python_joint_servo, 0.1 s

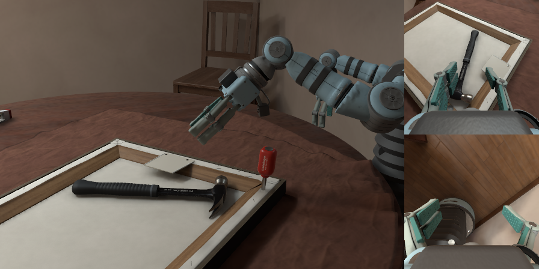R joints 31 0 71 0 -103 0, 454 -212 676, 0 0 -100, 0 -100 0, 120. L joints 29 53 88 23 -78 30, 498 586 913, 56 49 -67, 61 -79 -6, 60. Torso joints 249. Camera -2 1397 1283, 48 -79 -38, -86 -52 -1
right.servo_j([0.545, 0.000, 1.247, -0.001, -1.793, 0.000])
right.gripper.move(0.120)
left.servo_j([0.499, 0.918, 1.534, 0.405, -1.366, 0.530])
left.gripper.move(0.060)
torso.move(0.249)

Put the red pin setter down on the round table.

right.servo_j([0.544, 0.000, 1.249, -0.001, -1.793, 0.000])
left.servo_j([0.424, 0.823, 1.774, 0.145, -1.544, 0.735])
